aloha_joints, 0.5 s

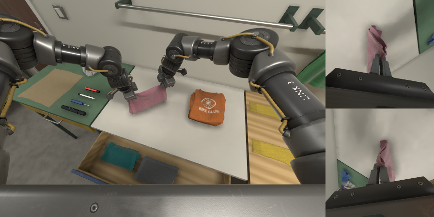R joints 92 2 -108 64 -56 1 41, 663 2 1028, 27 22 -94, -86 -37 -34, 5. L joints 99 21 -120 101 -56 -18 99, 593 167 1020, 38 -3 -92, 86 37 34, 5. Torso joints 867. Base. Head 0 54. Camera 123 0 1553, 58 0 -81, 0 -100 0
[1.734, 0.373, -2.099, 1.771, -0.976, -0.317, 1.734, 0.04, 1.602, 0.030, -1.894, 1.123, -0.970, 0.010, 0.715, 0.05, 0.867, 0.000, 0.000, 0.000, -0.001, 0.950]

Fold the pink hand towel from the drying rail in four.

[1.757, 0.398, -2.081, 1.612, -0.945, -0.140, 1.524, 0.00, 1.644, -0.094, -1.909, 0.856, -1.052, 0.170, 0.678, 0.02, 0.867, 0.000, 0.000, 0.000, 0.000, 0.950]
